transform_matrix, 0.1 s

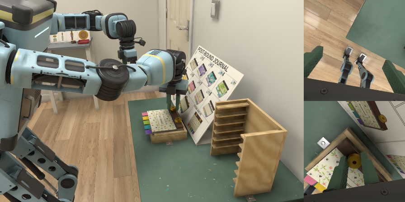R 596 5 73, -1 0 -100, 88 -47 -1, 24. L 433 225 161, 0 0 -100, 27 -96 0, 110. Base. Camera 390 -822 543, 12 88 -46, 99 -16 -3
right matrix: 0.474 0.880 -0.007 0.596 0.880 -0.474 0.001 0.005 -0.002 -0.006 -1.000 0.073; gripper: 0.024
left matrix: 0.963 0.271 -0.004 0.433 0.271 -0.963 -0.001 0.225 -0.005 0.000 -1.000 0.161; gripper: 0.110
base: 0.000 0.000 0.000

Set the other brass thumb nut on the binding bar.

right matrix: 0.242 0.970 -0.010 0.597 0.970 -0.242 0.003 0.005 0.001 -0.011 -1.000 0.072; gripper: 0.039
left matrix: 0.963 0.271 -0.005 0.434 0.271 -0.963 -0.001 0.225 -0.005 0.000 -1.000 0.161
